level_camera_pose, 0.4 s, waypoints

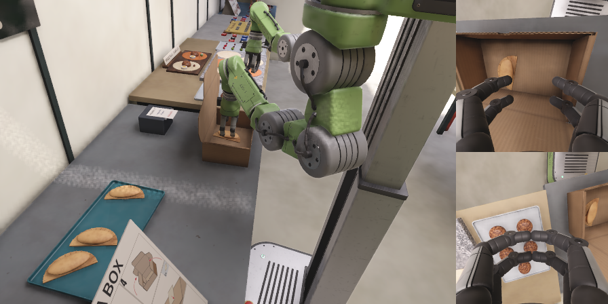R 139 503 1349, -4 99 -13, -34 -14 -93, 0, tips 19 -7 130, 18 6 131, -18 6 130, -18 -7 130. L 44 582 973, 3 97 23, -14 23 -96, 62, tips 19 39 140, 18 -39 140, -18 -39 140, -18 39 140. Base. Camera 697, 4 58 81, 100 -7 0
R535626587496599487466486407000t500500500i500500500m500500500r500500500 L511646493503597523486523404062t500500500i500500500m500500500r500500500 B500500500

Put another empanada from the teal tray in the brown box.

Rt500502500i500498498m500498499r500502499 L503646452500600501485501401062
